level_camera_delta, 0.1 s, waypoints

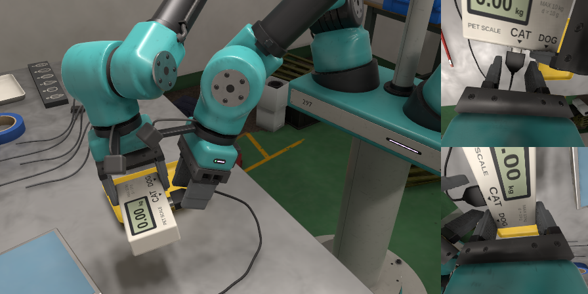R -134 430 546, 18 98 -9, -94 14 -32, 70. L -51 430 533, -36 93 -11, -33 -2 95, 44. Camera 549, -1 55 84, 100 1 0

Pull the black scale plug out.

R500500500500500500490 L497505499501500499500
